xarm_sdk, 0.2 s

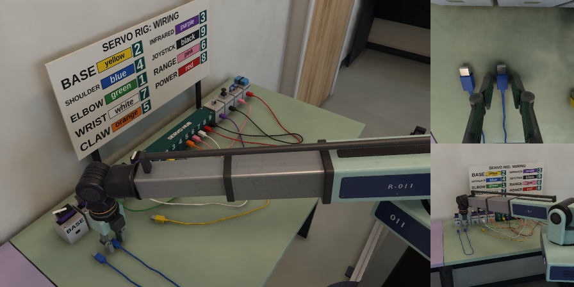R 665 -502 818, 0 0 -100, -93 -37 0, 28. Base. Camera 752 72 1608, -44 -62 -65, -82 58 1
arm.set_servo_cartesian([665.1, -501.6, 817.7, -179.9, 0.1, -68.3])
arm.set_gripper_position(248)
base.move(0.0, 0.0, 0.0)

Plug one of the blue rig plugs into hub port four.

arm.set_servo_cartesian([665.1, -501.7, 817.9, -179.9, 0.1, -68.3])
arm.set_gripper_position(0)
base.move(-0.2, -0.1, 0.0)
